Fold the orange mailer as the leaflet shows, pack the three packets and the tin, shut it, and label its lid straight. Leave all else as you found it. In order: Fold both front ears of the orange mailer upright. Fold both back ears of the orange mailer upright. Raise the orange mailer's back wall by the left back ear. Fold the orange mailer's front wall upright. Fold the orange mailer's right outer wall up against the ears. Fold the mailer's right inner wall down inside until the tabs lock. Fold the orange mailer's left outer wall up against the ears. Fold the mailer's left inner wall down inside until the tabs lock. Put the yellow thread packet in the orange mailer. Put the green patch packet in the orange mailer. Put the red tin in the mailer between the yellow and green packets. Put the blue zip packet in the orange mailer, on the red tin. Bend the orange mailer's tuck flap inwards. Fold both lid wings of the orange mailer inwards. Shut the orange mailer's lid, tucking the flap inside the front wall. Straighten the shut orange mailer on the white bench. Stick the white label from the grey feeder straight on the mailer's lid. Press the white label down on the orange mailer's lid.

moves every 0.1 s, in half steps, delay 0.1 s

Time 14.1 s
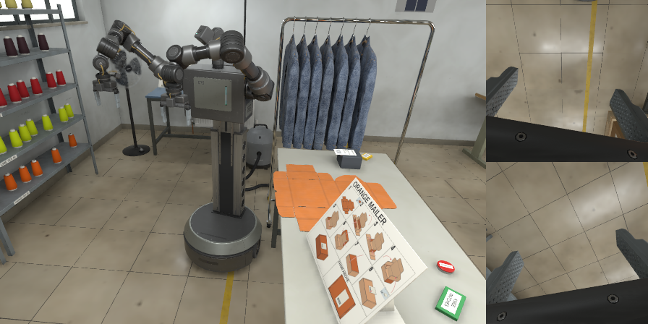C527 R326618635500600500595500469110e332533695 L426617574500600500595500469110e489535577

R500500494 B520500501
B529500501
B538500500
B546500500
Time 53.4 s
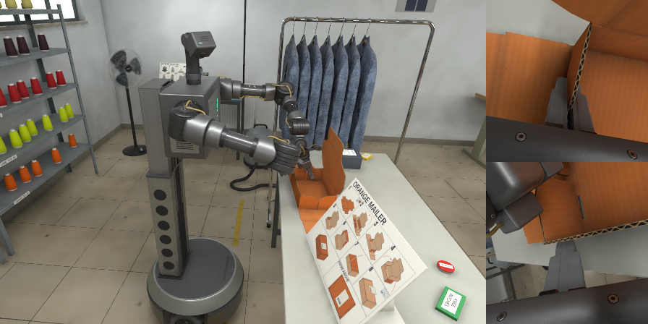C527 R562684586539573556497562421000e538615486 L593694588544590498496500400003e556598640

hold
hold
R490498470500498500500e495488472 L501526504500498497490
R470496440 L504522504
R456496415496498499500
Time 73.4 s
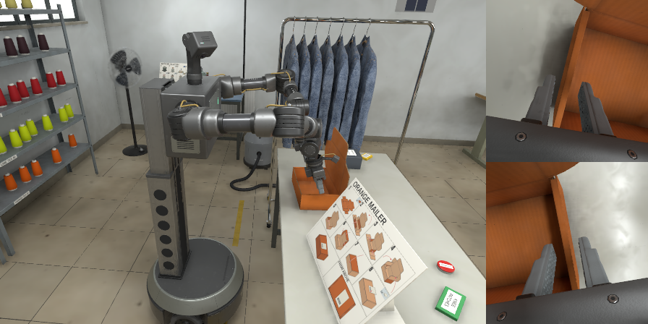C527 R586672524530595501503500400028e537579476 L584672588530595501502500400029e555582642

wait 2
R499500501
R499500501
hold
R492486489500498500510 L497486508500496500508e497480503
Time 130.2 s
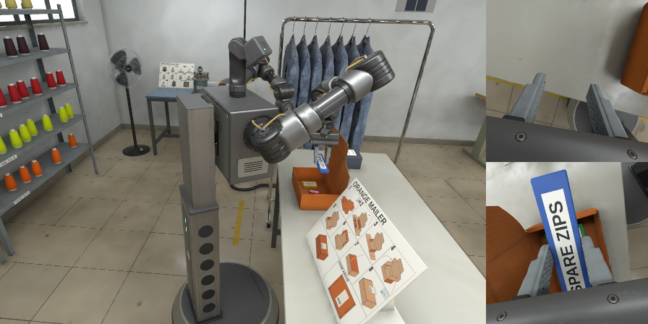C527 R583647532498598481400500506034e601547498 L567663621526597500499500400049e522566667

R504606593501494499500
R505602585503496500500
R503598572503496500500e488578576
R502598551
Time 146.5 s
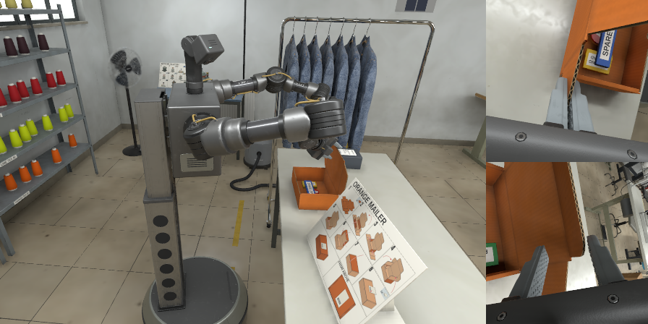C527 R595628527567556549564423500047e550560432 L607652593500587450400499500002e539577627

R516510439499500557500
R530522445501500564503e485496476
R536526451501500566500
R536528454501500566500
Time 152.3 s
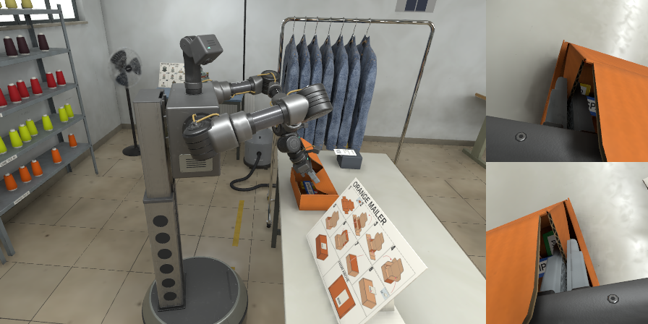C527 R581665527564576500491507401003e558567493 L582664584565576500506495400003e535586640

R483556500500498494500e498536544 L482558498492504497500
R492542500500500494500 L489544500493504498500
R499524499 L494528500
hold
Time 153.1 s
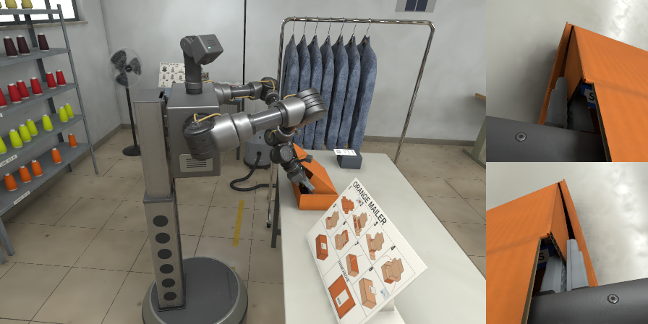C527 R578672528568573501492509401002e557573500 L580671584570572497505492400003e534593642

hold
hold
hold
hold
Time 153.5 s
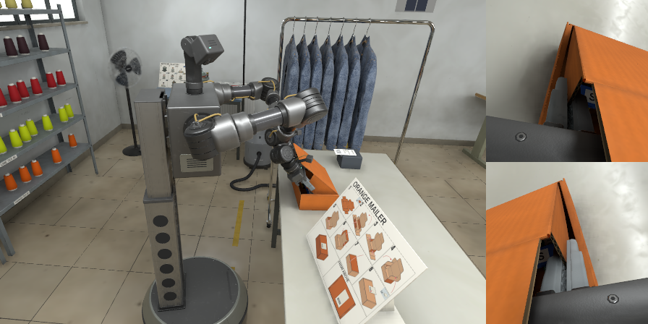C527 R578672528568573501493508401002e557573500 L580671584570571498505492400003e535593642

L500502500499500501523
hold
hold
hold
L501500499
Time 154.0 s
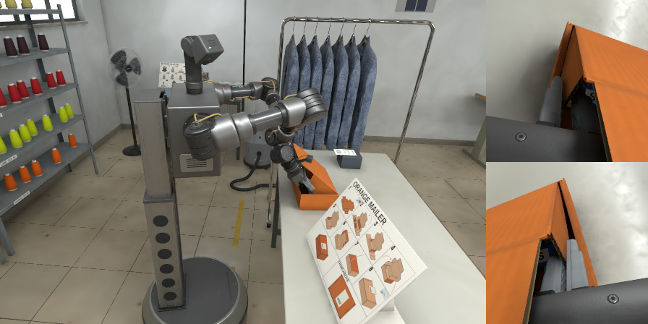C527 R578672528568574501492508401002e557573500 L580671584570571498505492400025e534593642

hold
L497500500500500503500
L466502500498502507500
L432504499498502507500
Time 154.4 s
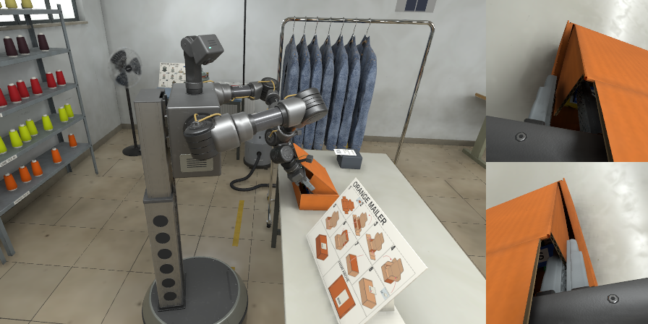C527 R578672528568574501492508401002e557573500 L579671584569572497505492400026e534593642

L415502505500502506500e513466470
L421498519501502504503e513450470
L454496559506502509500
L489498600508504514505
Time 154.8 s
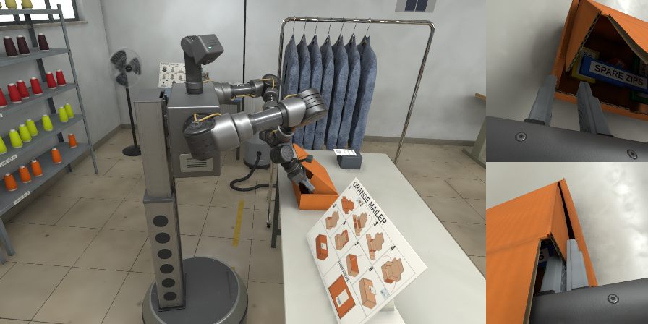C527 R578672528568573501493508401002e557573500 L564671586566575496503492400026e534586641

L520498623510504519500
L535498619508506520510
L570496586505504523500e447486560
L601496552505504526507
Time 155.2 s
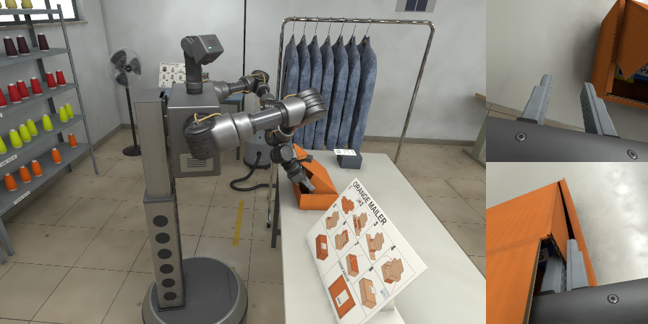C527 R578672528568573501492508401002e557573500 L568671609556583499501498400036e518587665

L624498521503502525500
L629502503500500525509
L630502482500500523500
L628504462501500518508
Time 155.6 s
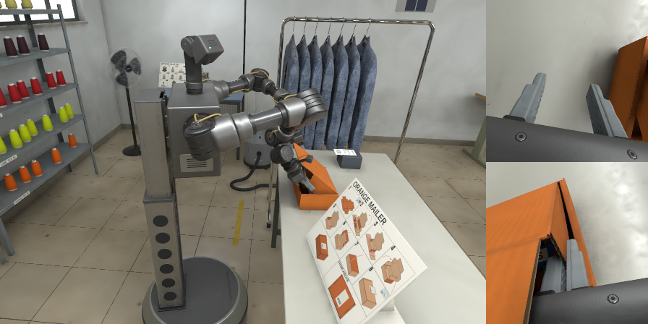C527 R578672528568573501492508401002e557573500 L591671613541591499500499400052e527585653

L618504438501500513500
L603504422501500510507
L571504403501500507500
L540506383501498504507
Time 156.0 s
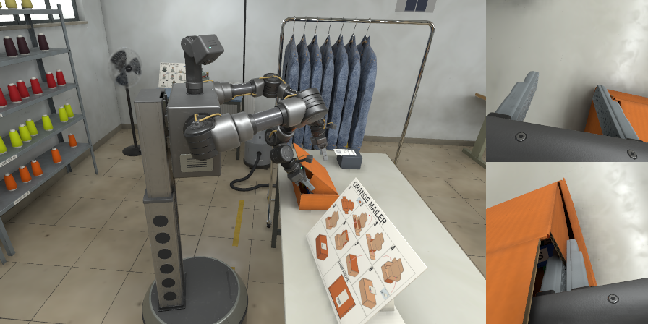C527 R578672528568573501493508401002e557573500 L614671601532595499500499400067e541588626

L514506369
L500506357501500499506
L492510363
L487518375
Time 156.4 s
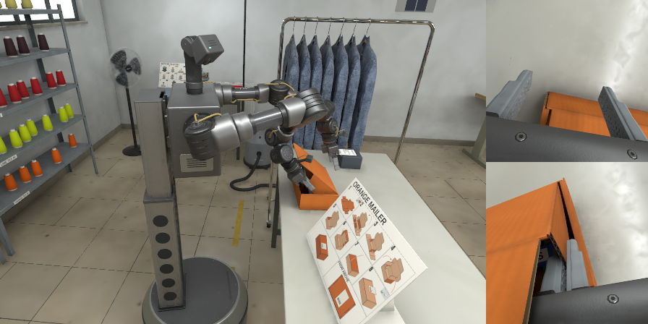C527 R578672528568573501493508401002e557573500 L616672576531595499500499400080e545590604

L480534402501500496500
R501504499500502503524 L474552433500500494500e502528470
R501504499 L478562463500500494500e500534489
R499504499 L490558484e499534490
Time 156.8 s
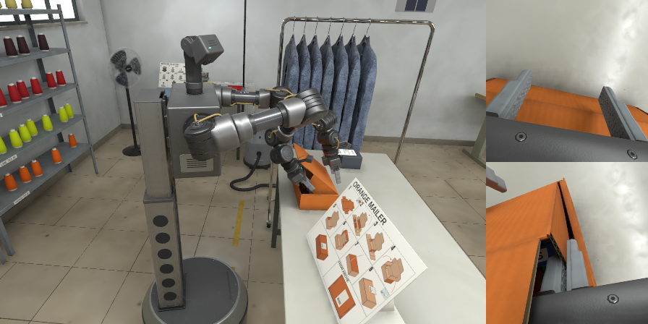C527 R578672528568573501492508401002e557573500 L612680558533594500500500400080e545596595

R467502498 L497538494
R429496499501500501509e465480576 L496524496
R405490500504504504500e449468597
R402482500507510510493e448468581
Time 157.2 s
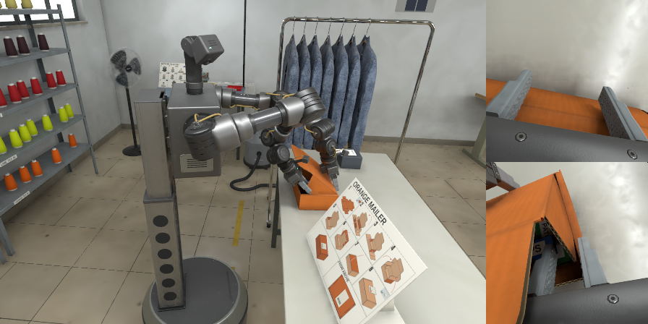C527 R570672527567574501492509401025e552570512 L612685556533594500500500400080e545598593

R409474499515526519500
R421466499525540529492
R435462513529554539500
R446462530532564544496
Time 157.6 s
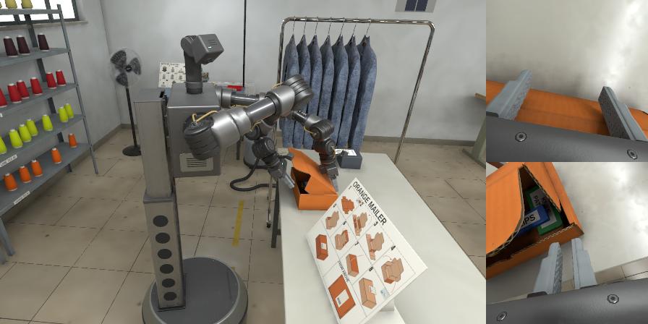C527 R554668528559581500476517404011e548564515 L611686556533594500500500400080e545599593

R458464546531568546500
R467468549526568544495
R477470551521568544500
R487474549516566543500
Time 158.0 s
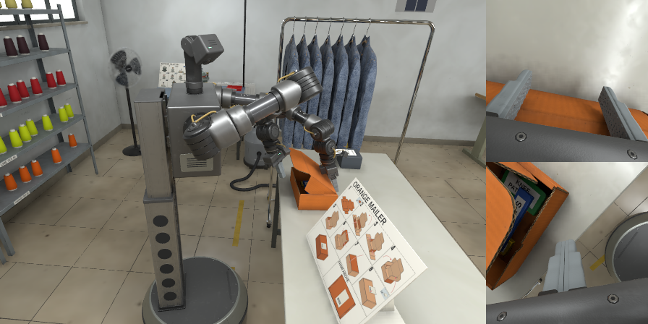C527 R545661535532595497432521429000e551555501 L611686556533594500500500400080e545599593

R499478551511568543500
R509480550507568541500e514520478
R516480551504568541500e513526487
R518482550502564540500e513532493
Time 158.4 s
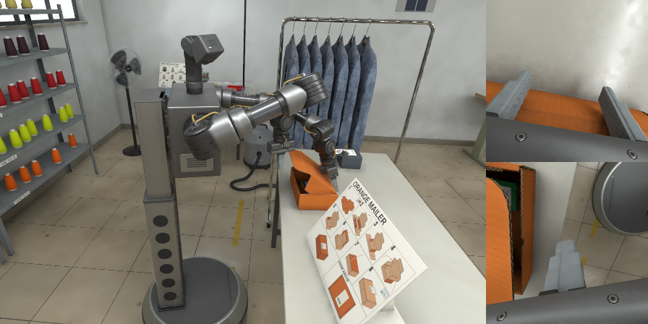C527 R544656545502600497405501469000e554558494 L611686556533594500500500400080e545599593

R514488534501544527500
R507496516501520513500
hold
R499500499500500500500
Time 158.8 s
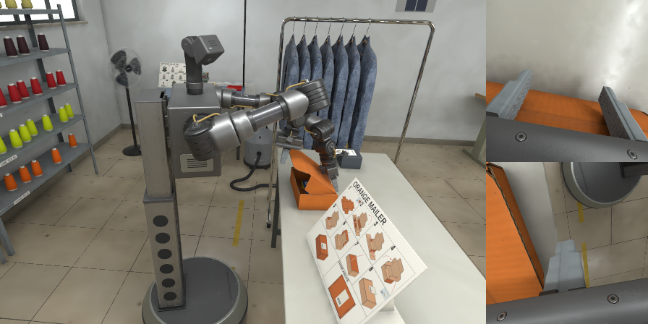C527 R546654552482598500402482500000e556563493 L611686556533594500500500400080e545599593

hold
hold
R517486500
R533474499
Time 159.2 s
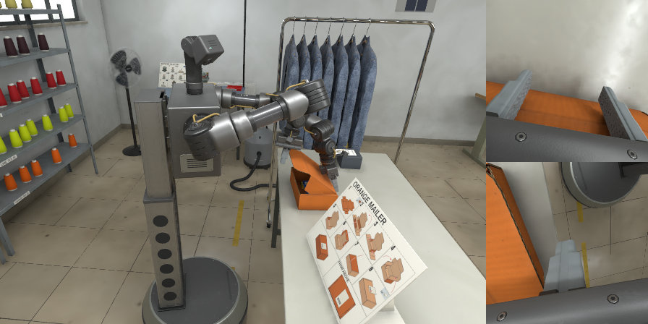C527 R546654551482598500402482500000e556563493 L611686556533594500500500400080e545599593

R538486499499500499500
R530512499
R518536502500500497500
R511550500500500494500
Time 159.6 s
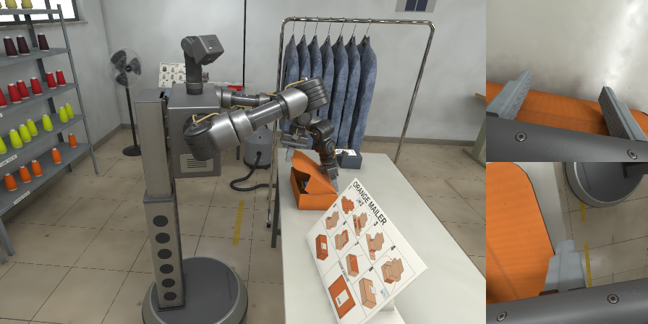C527 R552652551483598499402483500000e556561493 L611686556533594500500500400080e545599594

R511558500502500487500
R514564500500500480500
R520560500500500475500e501522518
R525556500500500472500
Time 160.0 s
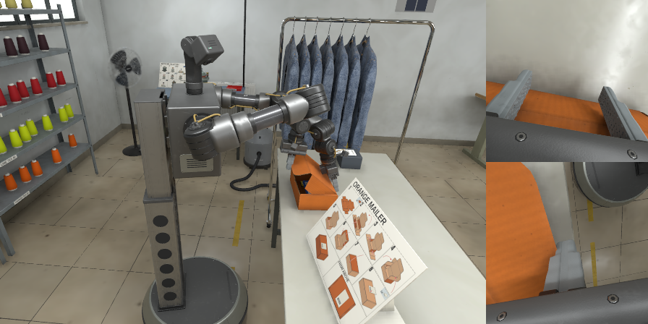C527 R554664551491600500400491500000e557569496 L611686556533594500500500400080e545599593

R534548500499500467500
R541542499499500465500
R542532501500500466500
R540524500500500469500
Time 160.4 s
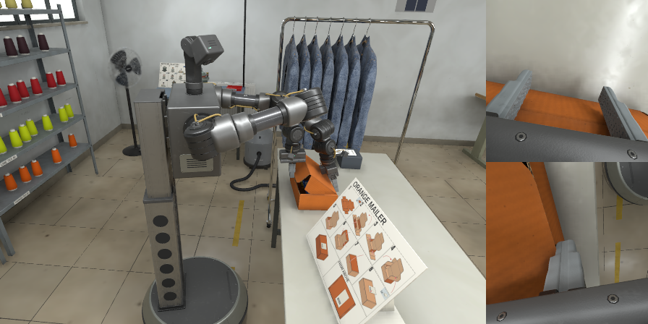C527 R561673551513599500401513500000e557572500 L611686556533594500500500400080e545599593

R525514500500500480500
R511506500
hold
hold
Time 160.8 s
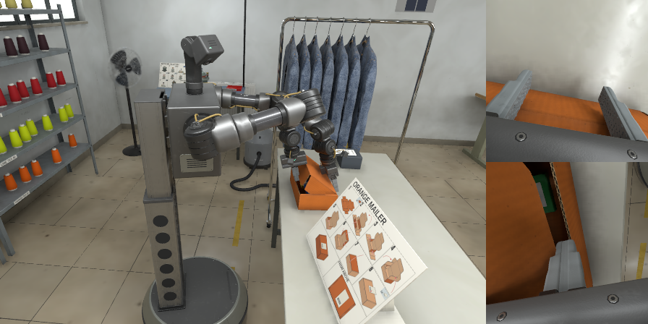C527 R565675551524597500403524500000e556573502 L611686556533594500500500400080e545599593

R501504496 L506514500
R500508492 L511526500
R502510482 L511534500
R502510473 L511538500500500497500
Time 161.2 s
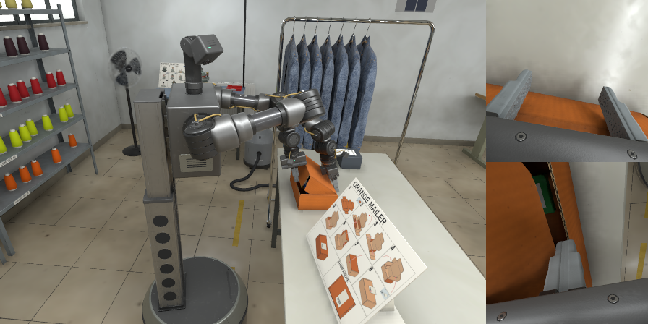C527 R564676550525597500403525499000e557574501 L612687556532595500500499400080e544601591

R505508468 L511536500
R505502465 L507534502
R506500463e505488476 L506530503
R506498463e505486473
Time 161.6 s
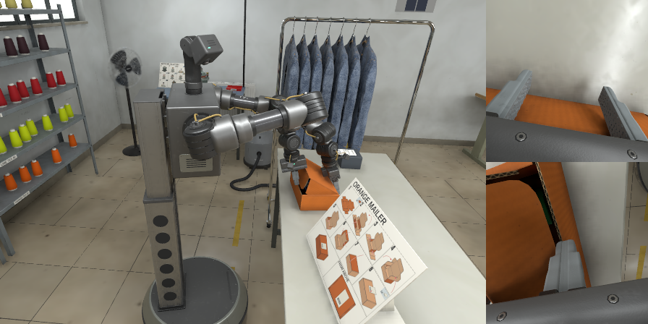C527 R564677544524597500403524499000e558574497 L613689556532595499501499400080e544602588

R506498466
R506500472
R506500480
hold
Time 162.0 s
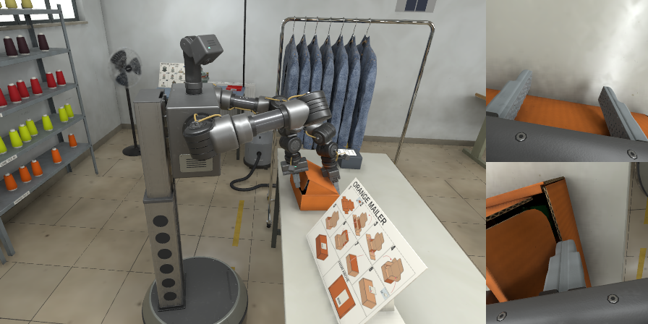C527 R564677539524597500403524499000e559573492 L613690556531595499501499400080e544603588

hold
hold
R510500510499498499500 L507524502
R514500526499494499500 L507526502
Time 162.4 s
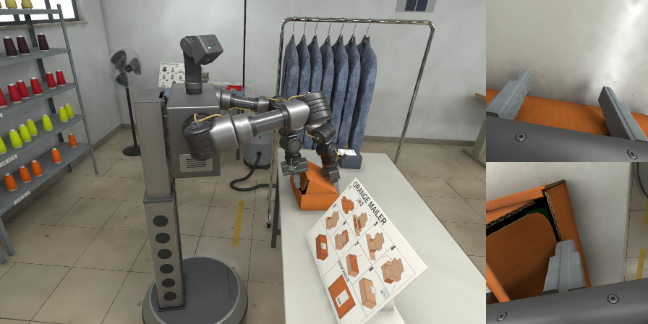C527 R565677539525597500403525499000e559573492 L613690556532595499501499400080e544603588

R511498537 L507528502
R507500538 L507526502
R504500538 L504524501
R502500537 L504522501
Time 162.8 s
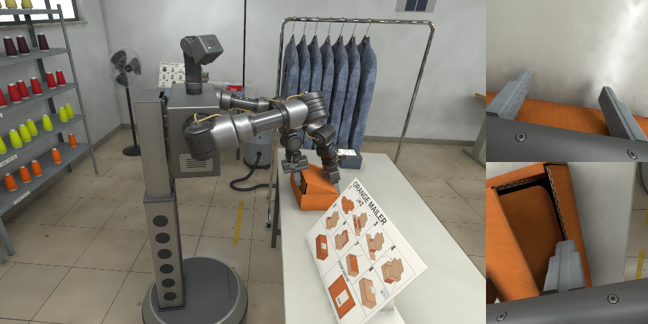C527 R566677545525597500403525497000e558573496 L614691556532595499501499400080e544604588

R503500525
hold
L504518501
R504500504
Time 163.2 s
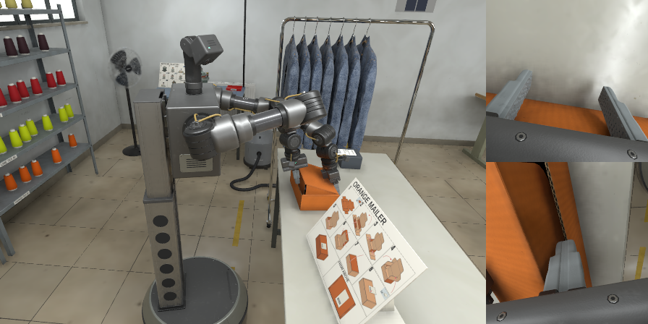C527 R566677548525597500403525497000e557574500 L614692556532595499501499400080e544604588

hold
Re496486504
Re487468515
Re478454527
Re471450536
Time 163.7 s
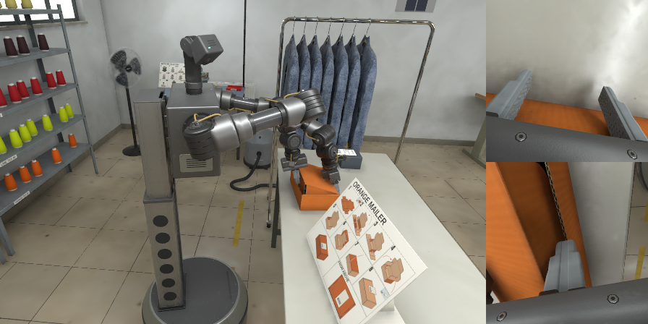C527 R566677549525597500403525497000e555570503 L614692556532595499501499400080e544604588

R501500501501500504500e477458525
R497498497500500511500e490476504
R490498493500500520500
R480494491500500528500
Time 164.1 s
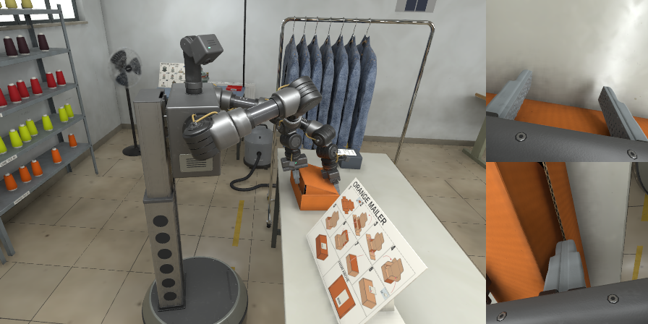C527 R565677549520598500402520497000e553564505 L614692556532595499501499400080e544604587

R472502491500500534500
R472522497498500535500
R479540498498500533500
R486550500500500525500
